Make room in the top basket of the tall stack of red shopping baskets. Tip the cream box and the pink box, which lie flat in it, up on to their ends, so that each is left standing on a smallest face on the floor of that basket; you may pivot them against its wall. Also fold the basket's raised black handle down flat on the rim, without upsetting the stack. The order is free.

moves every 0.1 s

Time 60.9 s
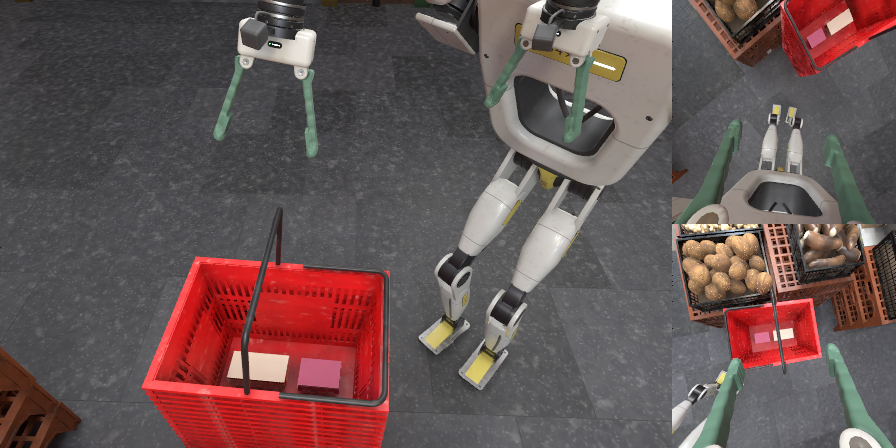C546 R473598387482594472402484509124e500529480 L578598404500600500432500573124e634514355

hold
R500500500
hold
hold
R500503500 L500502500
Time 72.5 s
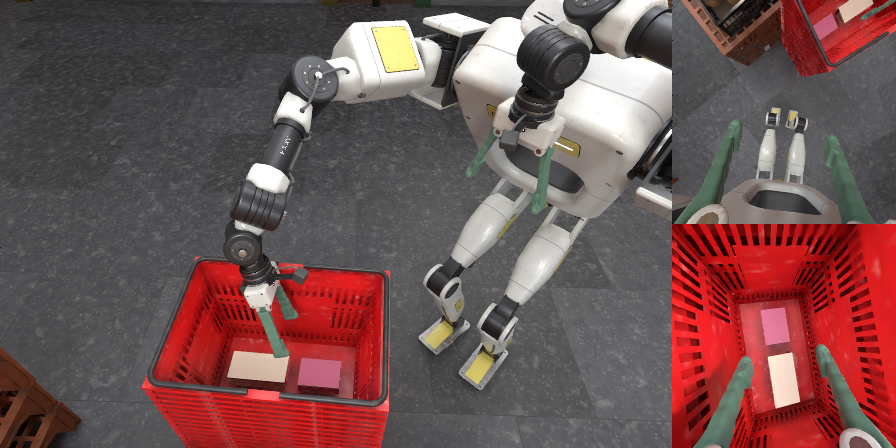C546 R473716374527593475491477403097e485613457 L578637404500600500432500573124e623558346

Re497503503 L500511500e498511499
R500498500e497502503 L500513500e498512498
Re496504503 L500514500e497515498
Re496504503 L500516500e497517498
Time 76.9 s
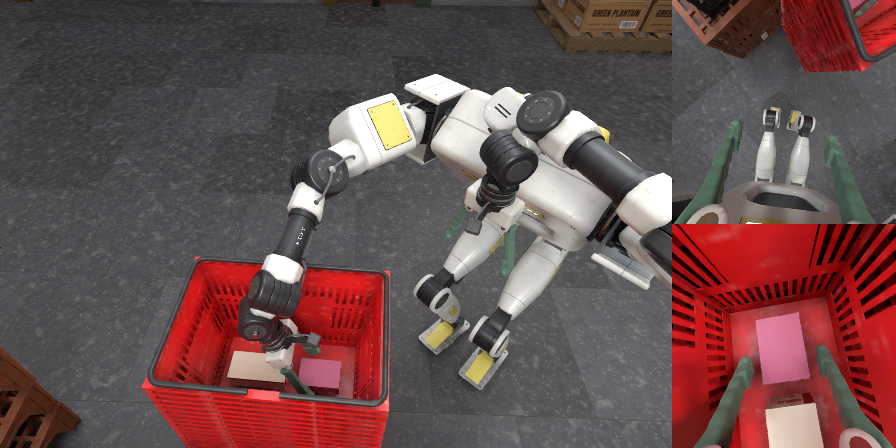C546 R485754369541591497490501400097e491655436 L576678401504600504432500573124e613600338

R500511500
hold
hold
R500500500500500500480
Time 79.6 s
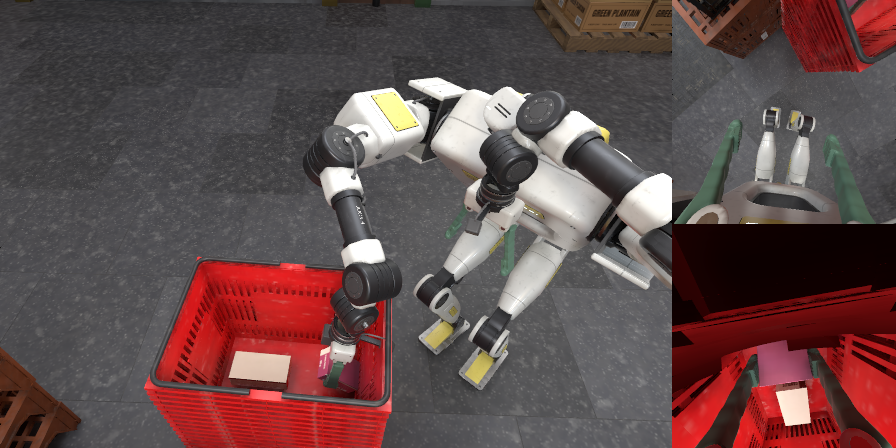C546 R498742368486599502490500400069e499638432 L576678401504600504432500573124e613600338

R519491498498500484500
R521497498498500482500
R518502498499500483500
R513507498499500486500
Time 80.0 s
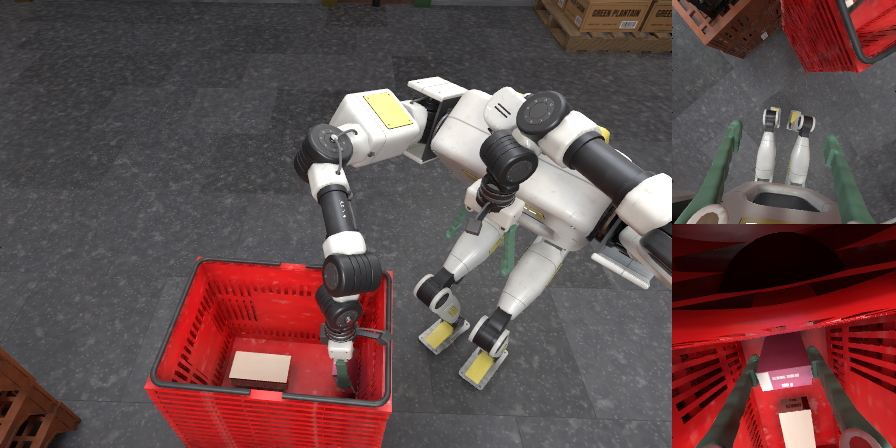C546 R506741367509600500491500400069e493640437 L576678401504600504432500573124e613600338

R508508499499500492500e494508504
R502507500e498502502
R500504501
R500502500
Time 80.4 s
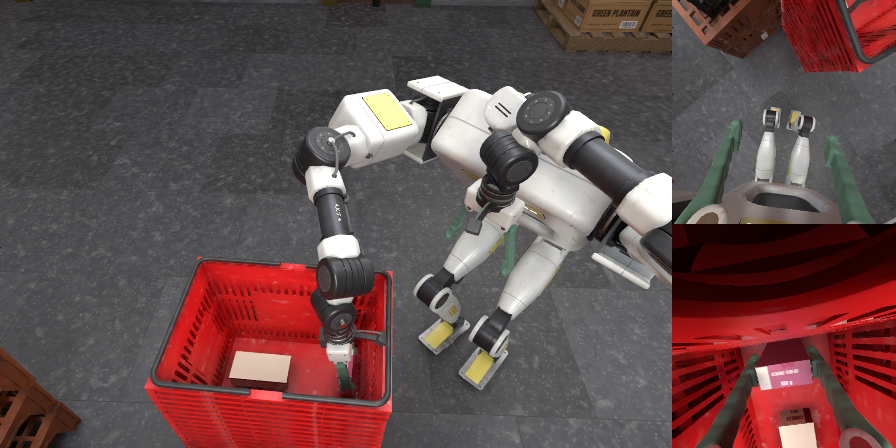C546 R507743367514599499491500400069e492642437 L576678401504600504432500573124e613600338

hold
hold
R499501500500500500527
hold
hold
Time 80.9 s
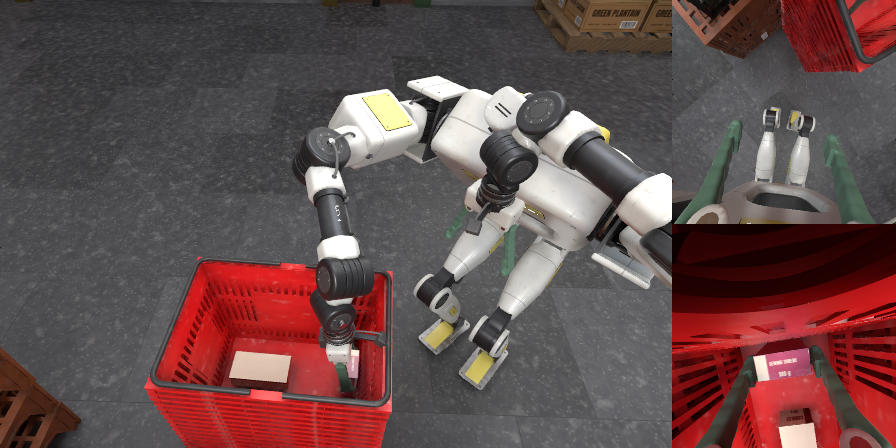C546 R507744367514599499491500400086e492642437 L576678401504600504432500573124e613600338

hold
hold
hold
hold
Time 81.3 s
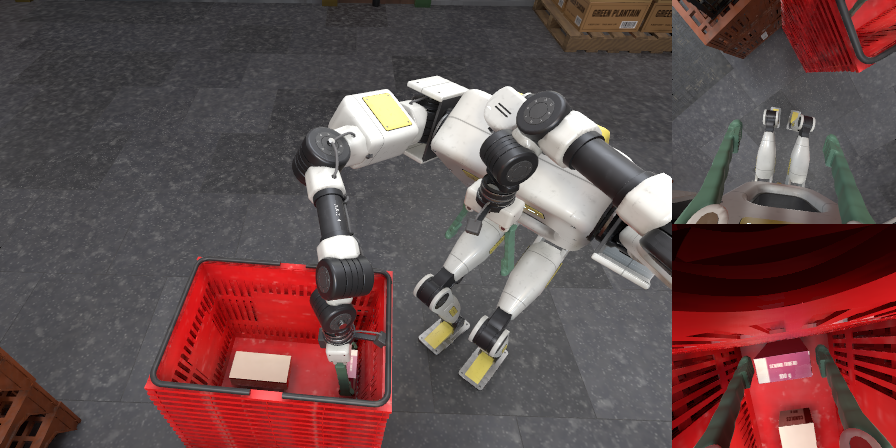C546 R507743367514599499491500400096e492642437 L576678401504600504432500573124e613600338

Re497509502
hold
Re498509501
R490496501500500504500
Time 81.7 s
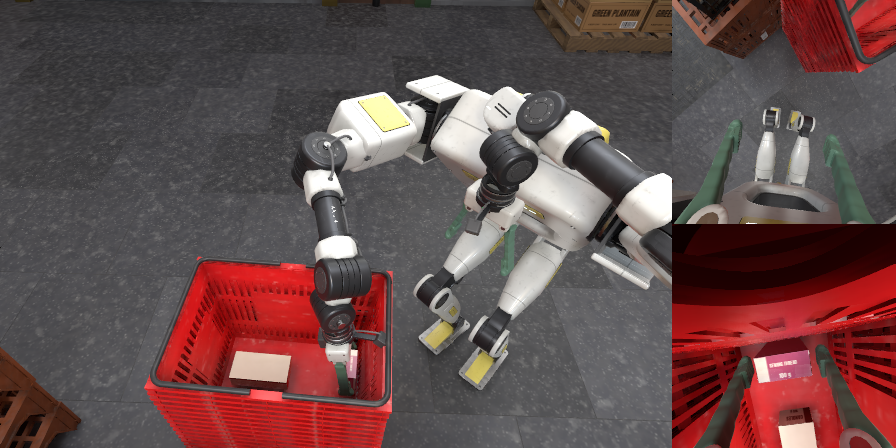C546 R507743367513599499491500400096e491646438 L576678401504600504432500573124e613600338

R478493502501500510500e506486499
R469491503501500515500e509478496
R466491504501501517500
R465494504501501517500
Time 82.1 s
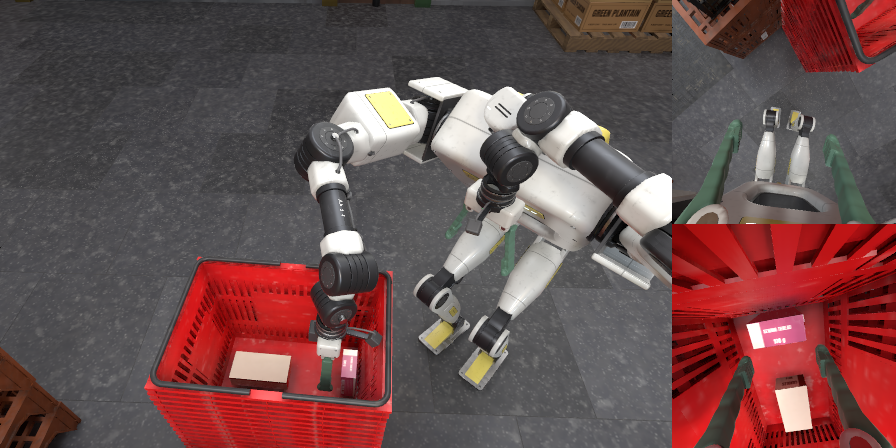C546 R493740368491600500490499401096e493639437 L576678401504600504432500573124e613600338

R466499504501500518500
R468502503501500518500
R470504503501500518500
R470505504501500519500
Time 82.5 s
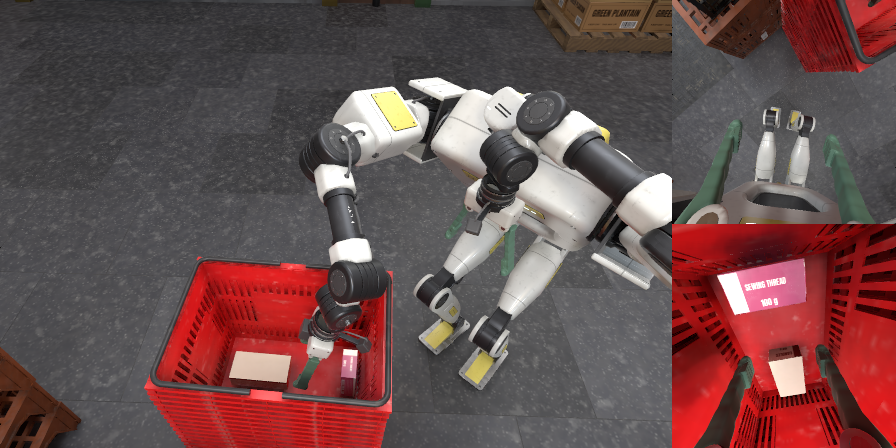C546 R479741370466594501490498400096e496638434 L576678401504600504432500573124e613600338

R471506504501501518500e507512490
R477505503501501514500e503515494
R485503502501500510500e502512496
R493501501
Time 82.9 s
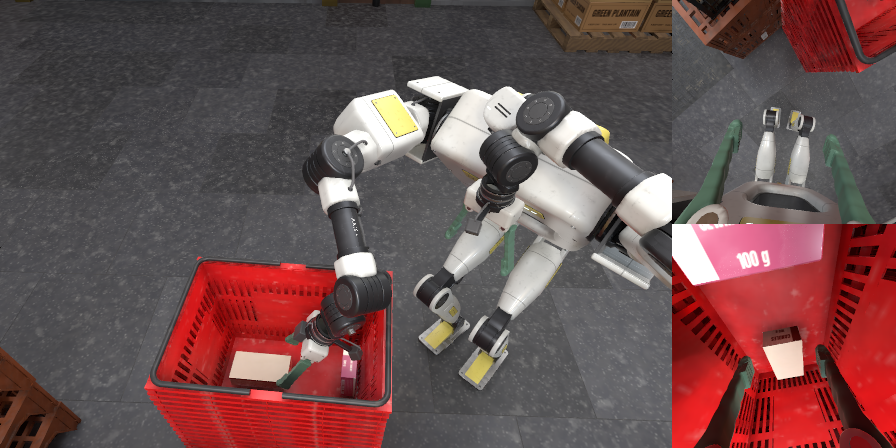C546 R470742371449586502490497401096e498643431 L575678401504600504432500573124e613600338

R498500500500500502500
hold
hold
R496511500e496512501
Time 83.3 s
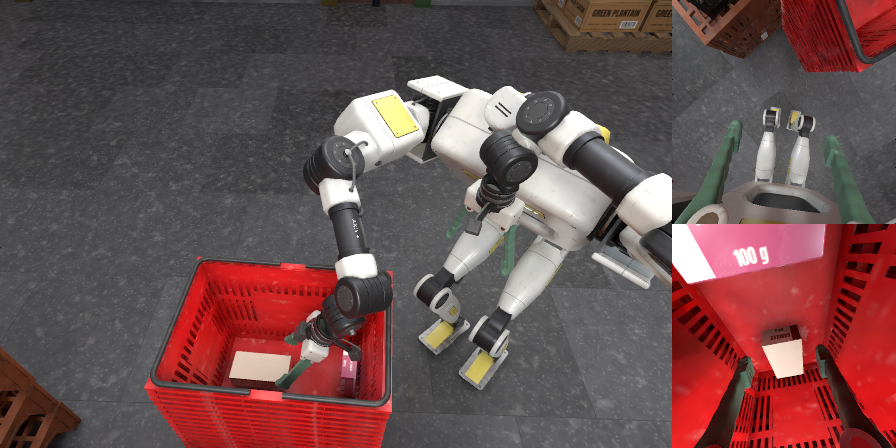C546 R470743371448586502490497401096e499643431 L576678401504600504432500573124e613600338

R491521501500500500495
R488526502
R487523501500500500492
R489519501
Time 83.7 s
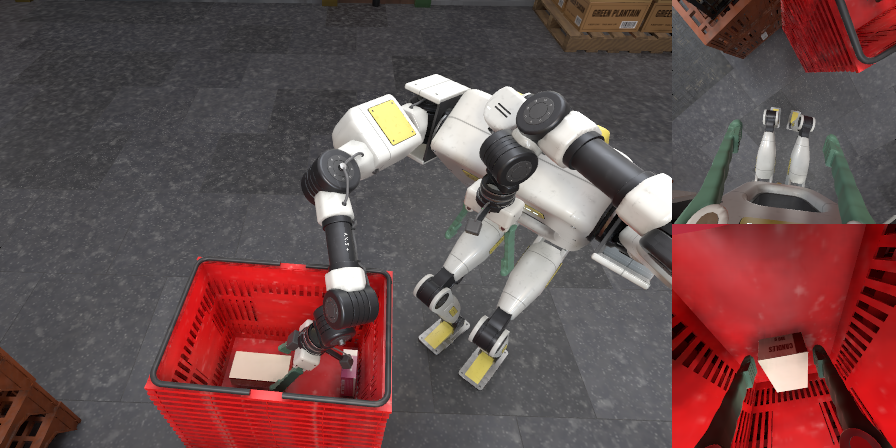C546 R465753372449586503490497401088e497651431 L576678401504600504432500573124e613600338

R491515500
R495509500
hold
hold
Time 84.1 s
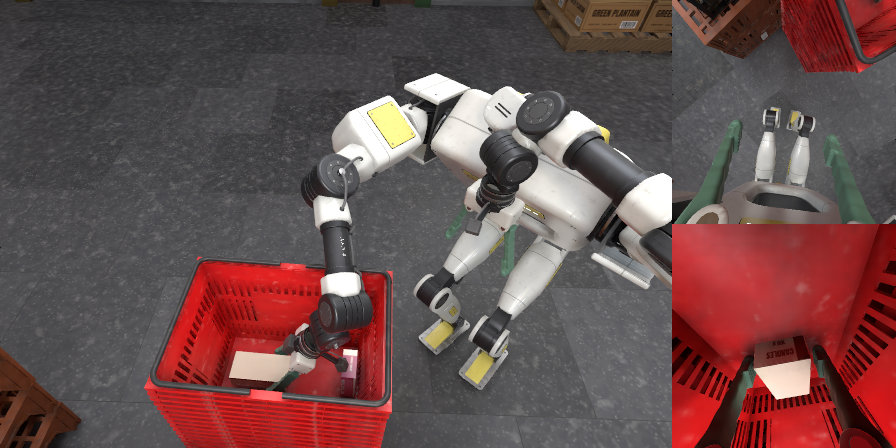C546 R463756371448586503490497401088e496654431 L576678401504600504432500573124e613600338

R500500500499500500480
R500500500
hold
hold
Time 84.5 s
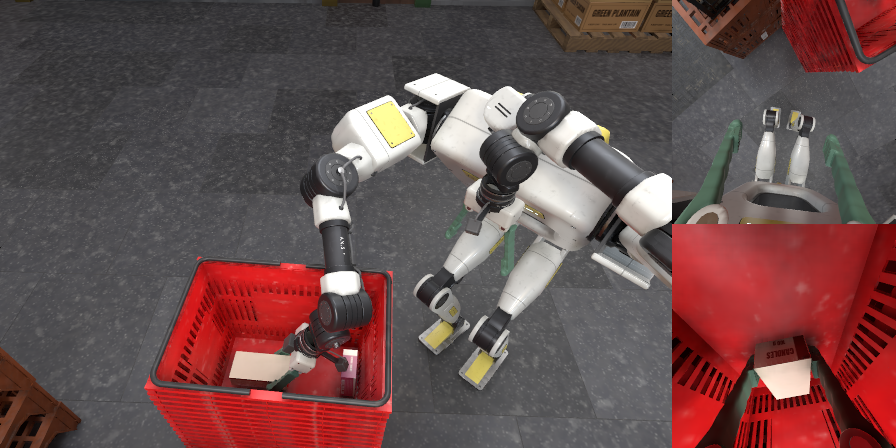C546 R463756371449586502490496401070e496654431 L576678401504600504432500573124e613600338

hold
hold
R500500500500500500497
hold
R500500500500500500496
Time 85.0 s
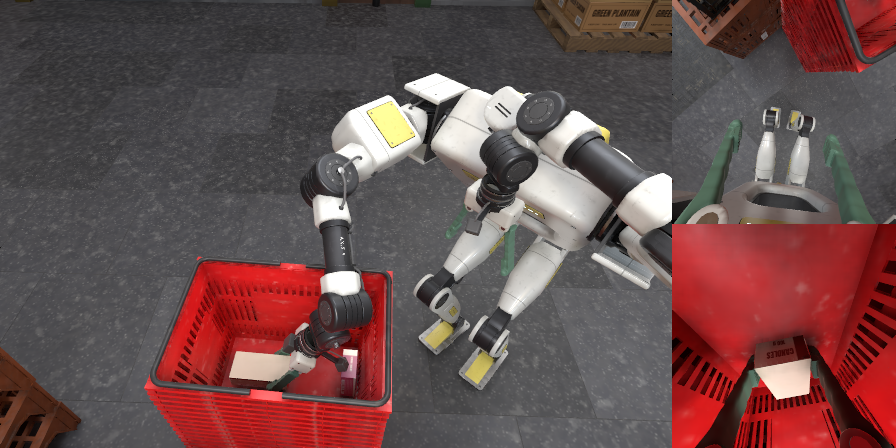C546 R463756371449586502490496401069e496654431 L576678401504600504432500573124e613600338

R500500500500500500508
hold
hold
hold
hold
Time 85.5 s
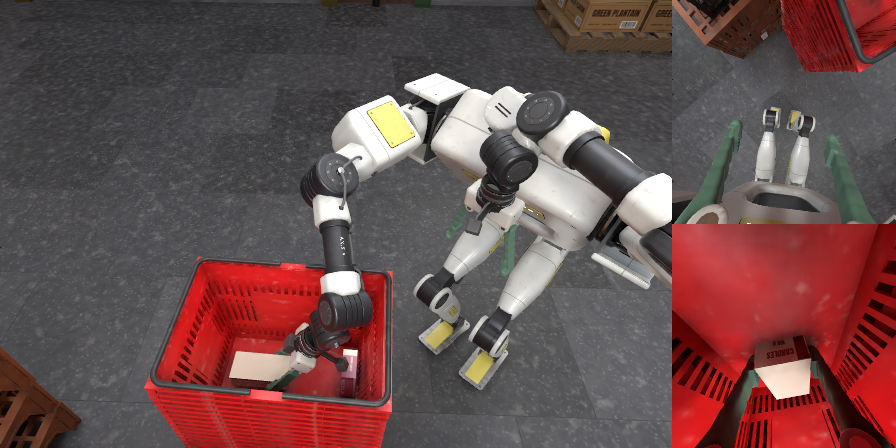C546 R463756371448586502490496401069e496654431 L576678401504600504432500573124e613600338

R499494501500500495500
R498488502499500489500
R495483504497500485500
R495482506497499484500
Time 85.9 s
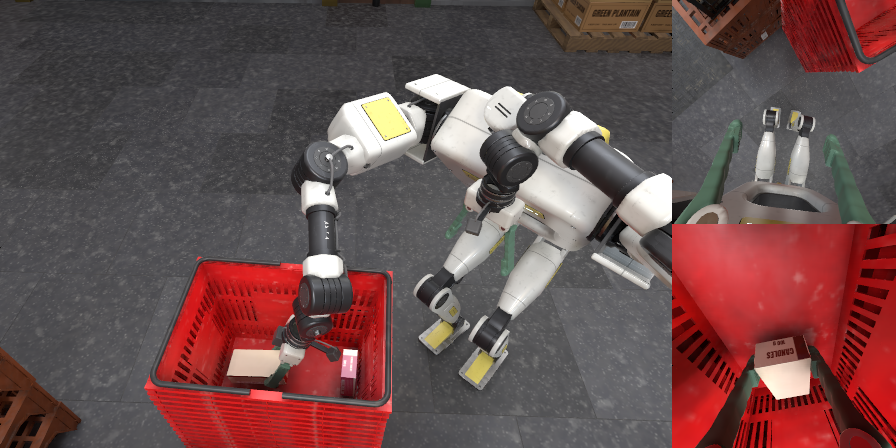C546 R462751373463593500490496401069e491651437 L576678401504600504432500573124e613600338

R494482506497499483500
R493482506497499483500
R491484508497499483500
R490485509498499483500
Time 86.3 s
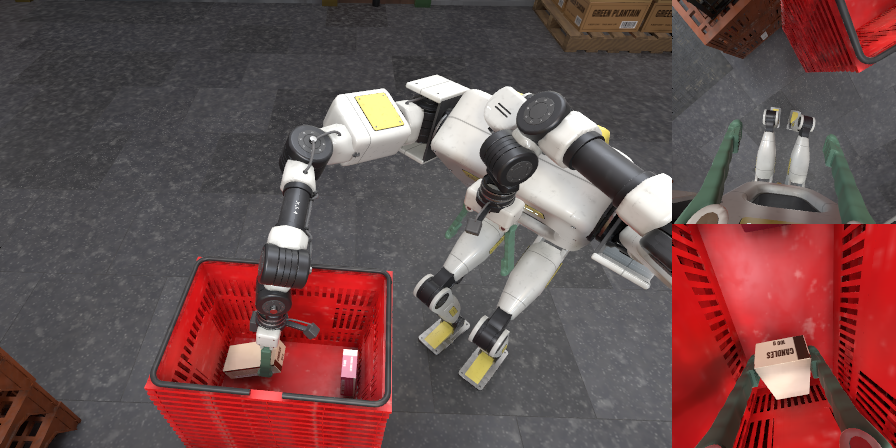C546 R458744376489599496490494401069e483647446 L576678401504600504432500573124e613600338

R490486510498499483500
R489487510497499485500e496494505
R488486508498500491500e501489504
R488483505499500498500
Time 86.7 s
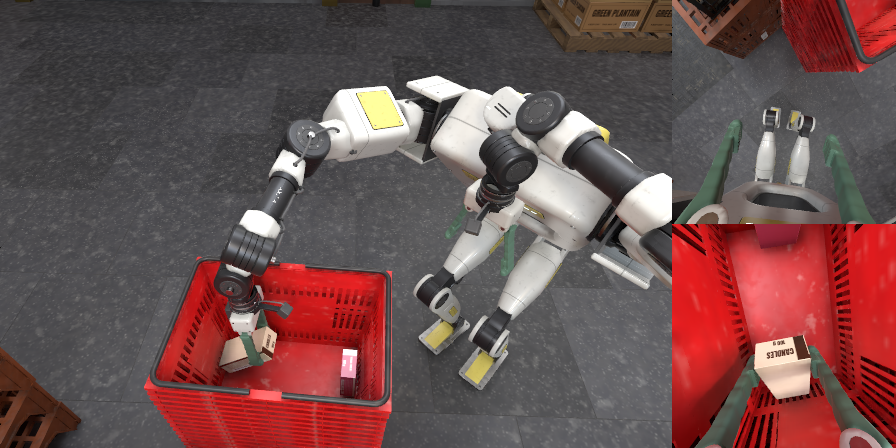C546 R454738379508599492490493401069e481645449 L575678401504600504432500573124e613600338

R486483503501500506500
R484484502502501511500
R483486502503501515500
R481488502504501517500
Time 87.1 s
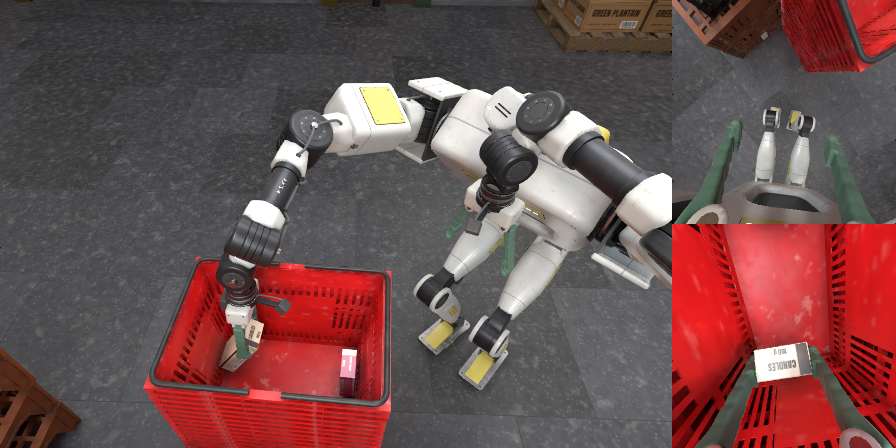C546 R447732380491599495490494401069e482639449 L576678401504600504432500573124e613600338

R481492503504501517500
R481495502504500517500
R481500502504500517500
R481502502504501517500
